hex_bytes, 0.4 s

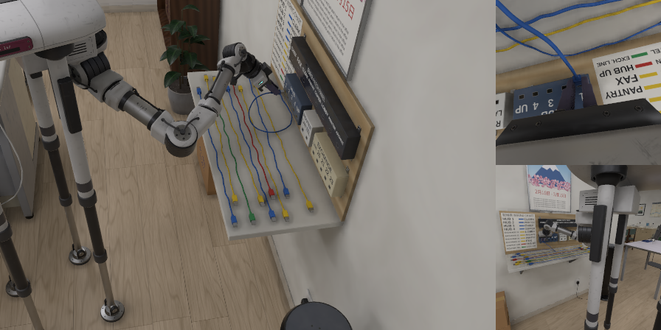R 185 1069 1519, 69 71 17, -22 -1 97, 14. Base. Camera 1988, 6 69 72, 100 -8 0

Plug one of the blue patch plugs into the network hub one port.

7A87FF851800800800FFF800800800
